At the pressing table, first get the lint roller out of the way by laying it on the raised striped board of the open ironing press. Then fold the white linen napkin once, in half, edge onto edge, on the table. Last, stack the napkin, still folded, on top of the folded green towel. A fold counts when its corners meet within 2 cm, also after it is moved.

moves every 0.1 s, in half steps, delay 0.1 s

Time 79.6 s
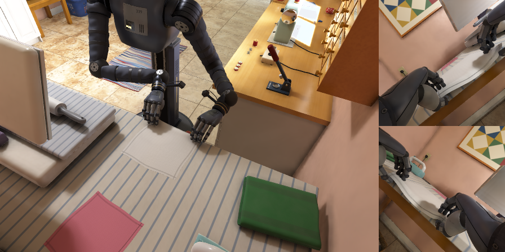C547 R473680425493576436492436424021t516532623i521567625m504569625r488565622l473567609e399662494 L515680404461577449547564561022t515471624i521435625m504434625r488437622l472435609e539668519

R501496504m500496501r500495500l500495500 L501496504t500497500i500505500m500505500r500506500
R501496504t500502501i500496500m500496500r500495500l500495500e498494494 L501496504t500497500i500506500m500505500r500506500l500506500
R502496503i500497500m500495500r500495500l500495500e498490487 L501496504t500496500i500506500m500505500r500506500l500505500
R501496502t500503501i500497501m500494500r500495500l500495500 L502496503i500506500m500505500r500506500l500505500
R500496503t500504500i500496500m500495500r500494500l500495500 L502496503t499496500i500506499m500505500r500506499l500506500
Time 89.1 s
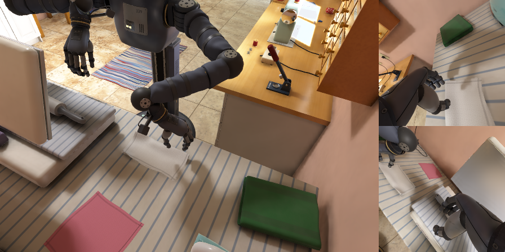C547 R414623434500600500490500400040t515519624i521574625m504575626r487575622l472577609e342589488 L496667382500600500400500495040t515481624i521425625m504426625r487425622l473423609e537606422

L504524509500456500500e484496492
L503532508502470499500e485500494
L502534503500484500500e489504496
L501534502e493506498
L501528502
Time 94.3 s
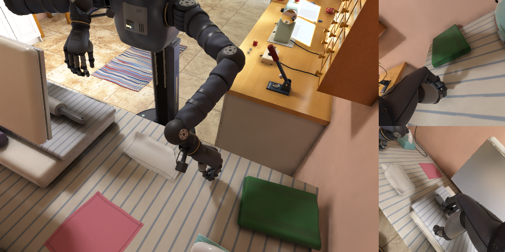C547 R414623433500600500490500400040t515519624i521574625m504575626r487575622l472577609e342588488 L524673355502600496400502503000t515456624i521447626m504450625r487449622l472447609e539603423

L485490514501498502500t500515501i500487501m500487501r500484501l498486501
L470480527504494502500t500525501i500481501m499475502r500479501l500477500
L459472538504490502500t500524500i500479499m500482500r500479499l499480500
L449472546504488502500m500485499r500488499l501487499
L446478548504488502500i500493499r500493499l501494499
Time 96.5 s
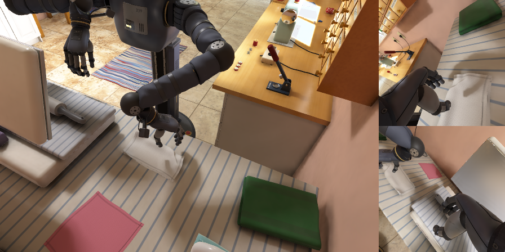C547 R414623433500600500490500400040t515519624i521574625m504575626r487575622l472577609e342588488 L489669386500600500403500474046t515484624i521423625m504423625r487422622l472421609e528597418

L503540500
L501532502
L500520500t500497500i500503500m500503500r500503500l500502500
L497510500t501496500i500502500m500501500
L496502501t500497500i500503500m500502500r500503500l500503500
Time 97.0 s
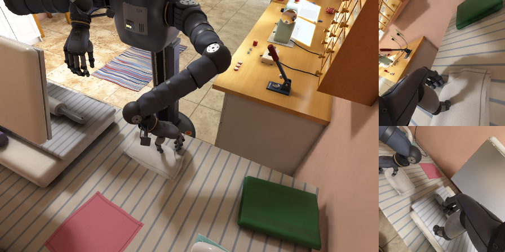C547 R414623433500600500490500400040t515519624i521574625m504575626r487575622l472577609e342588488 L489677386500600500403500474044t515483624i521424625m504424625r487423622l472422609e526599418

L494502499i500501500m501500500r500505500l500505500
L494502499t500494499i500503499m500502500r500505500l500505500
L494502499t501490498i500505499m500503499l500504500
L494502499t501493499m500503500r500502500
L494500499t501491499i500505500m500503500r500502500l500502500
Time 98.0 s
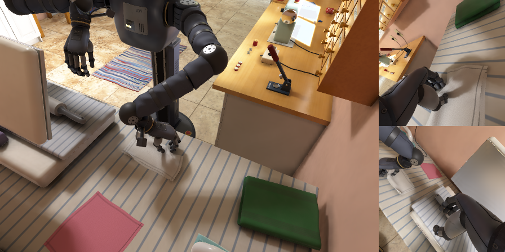C547 R414623433500600500490500400040t515519624i521574625m504575626r487575622l472577609e342588488 L486678386500600500403500474017t516466622i521435624m504432625r487434622l473432609e523599417

L494500499i500503500m500503500
L494500499t500497500i500503500r500502500l500502500
L494500499m500502500r500502500l500502500
L494500499t500497500i500503500m500502500r500502500l500502500
L496500498t500497500i500503500m500503500r500503500l500503500
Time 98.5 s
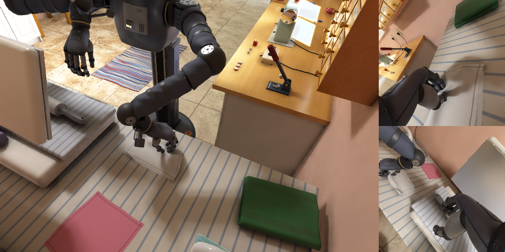C547 R414623433500600500490500400040t515519624i521574625m504575626r487575622l472577609e342588488 L485678385500600500403500474009t516461621i521439624m504436624r487438622l472436609e522600416

hold
Lt500497499i500504499m500503499r500503500l500503500
L500498500t500497499i500504499m500503499r500503500l500503500
hold
hold
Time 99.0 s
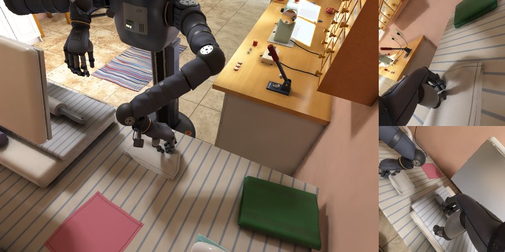C547 R414623433500600500490500400040t515519624i521574625m504575626r487575622l472577609e342588488 L484677385500600500403500474002t516458621i521443624m504440624r487443622l472441609e521600416

L500498500t500497499m500501500r500501500
Li500502499l500501500
Lm500501500
Li500503499
hold
L503500500
L508498497m500502500r500501500
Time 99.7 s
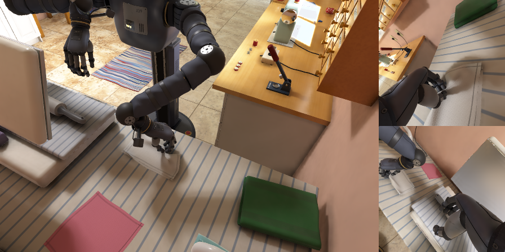C547 R414623433500600500490500400040t515519624i521574625m504575625r487575622l472577609e342588488 L484677385500600500403500474001t516458621i521444624m504441624r487444622l472442609e522599416

L515496494
L520496490500502500500
L526494488t500496499l500501500
L531494484500502500500
L538494477500504500500
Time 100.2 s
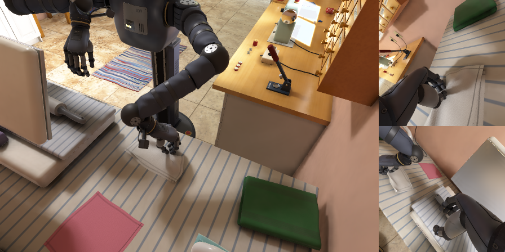C547 R414623433500600500490500400040t515519624i521574625m504575626r487575622l472577609e342588488 L490676382500600500403500475000t516458621i521443624m504442624r487445622l472443609e526599417

L543496470500506500500e518490504
L550496463500506500500i499504499
L552494459500508500500
L552494456499508498500r500501500
L549494456499508498500m500502499
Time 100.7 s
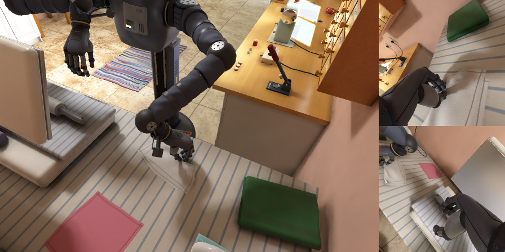C547 R414623433500600500490500400040t515519624i521574625m504575626r487575622l472577609e342588488 L503675372500600500402500482000t516458622i521444624m504442624r487445622l472443609e531597419

L548494454499510498500
L546494451496510498500
L542494453496510498500e502496499
L538496457496510498500e497496500
L529496466496508498500e496496498
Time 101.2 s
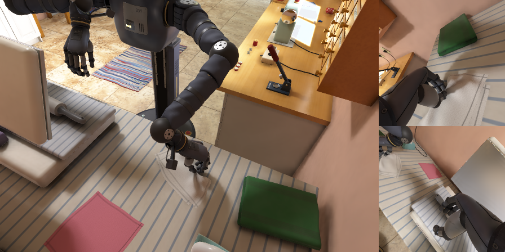C547 R414623433500600500490500400040t515519624i521574625m504575626r487575622l472577609e342588488 L516673359501600498400501491000t516458622i520444624m504442624r487446622l472443609e532597420

L519496478
L507496490
hold
L500500500
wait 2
L506496495497502500500
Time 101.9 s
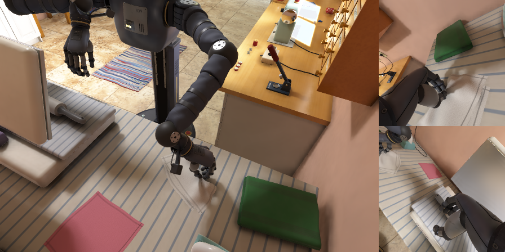C547 R414623433500600500490500400040t515519624i521574625m504575626r487575622l472577609e342588488 L518673356502600497400501492000t516458622i520444624m504442624r487446622l472443609e531597419

L513490488496504498500
L522484476495504496500
L530480467493506498500
L534476462491508494500
L537474462490508493500
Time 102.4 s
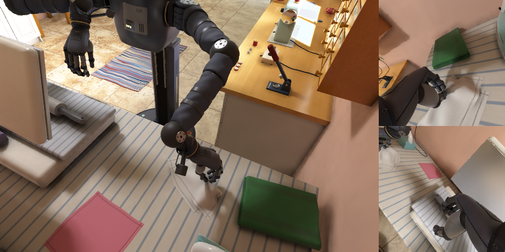C547 R414623433500600500490500400040t515519624i521574625m504575626r487575622l472577609e342588488 L525668349504600491400504497000t516458622i520444624m504442624r487446622l472443609e533596420

L535476466488508494500
L531478472487506492500
L522482479490504493500
L514488485492504496500
hold
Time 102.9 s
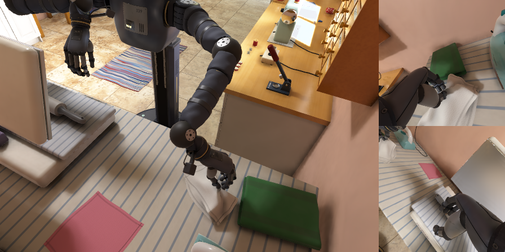C547 R414623433500600500490500400040t515519624i521574625m504575625r487575622l472577609e342588488 L532663341509598482400510502000t516458622i521444624m504442624r487446622l472443609e534595421

L502498499
hold
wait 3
L508500497499502498500
L519500488496502498500
L533500478494504495500
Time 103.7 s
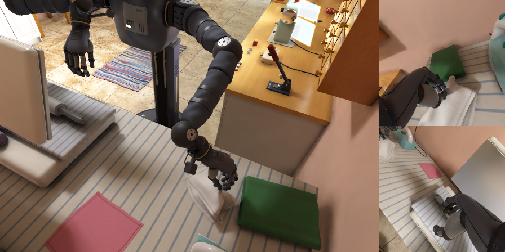C547 R414623433500600500490500400040t515519624i521574625m504575626r487575622l472577609e342588488 L534663340510598480401511503000t516458622i520444624m504442624r487446622l472443609e535595421

L543498470490506493500e499498498
L549500466487506492500e503504500
L554500465486506491500e504510502
L559502466486506491500
L559502466486504491500
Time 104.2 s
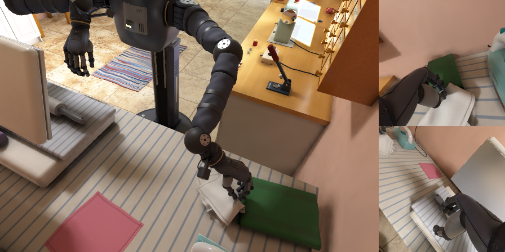C547 R414623433500600500490500400040t515519624i521574625m504575626r487575622l472577609e342588488 L547663331515594470402518507000t516458622i520444624m504442624r487446622l472443609e535597421

L562502469486502491500
L561504472485502494500
L560504477485500494500
L561504482485498494500
L560504490488494497500
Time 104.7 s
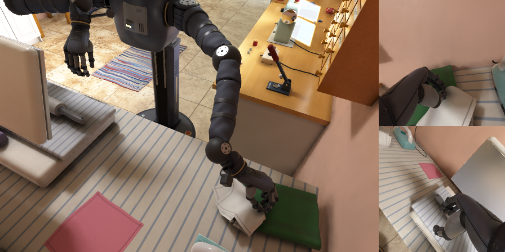C547 R414623433500600500490500400040t515519624i521574625m504575626r487575622l472577609e342588488 L562664323520589459403525506000t516458622i520444624m504442624r487446622l472443609e535602421

L559504498490492500500
L558502504491492502500
L557502510492490503500
L552502516494490505500
L546502521496490505500
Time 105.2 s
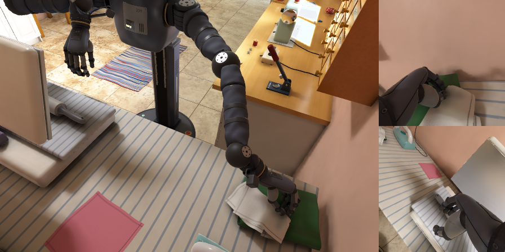C547 R414623433500600500490500400040t515519624i521574625m504575625r487575622l472577609e342588488 L578665323523585452403525497000t516458622i520444624m504442624r487446622l472443609e535607422

L539502526499490506500
L534504529499490506500e524484509
L532502529499490506500e526484511
L528502527500490507500
L523500520501492504500
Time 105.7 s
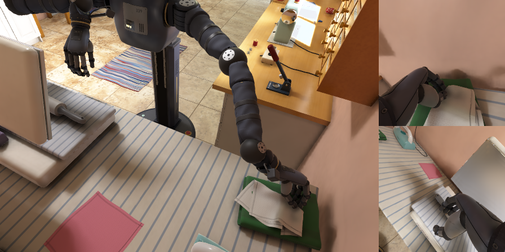C547 R414623433500600500490500400040t515519624i521574625m504575626r487575622l472577609e342589488 L590666330523585453403519486000t516458622i520444624m504442624r487446622l472443609e543605425

L515500514500496503500
hold
hold
hold
hold
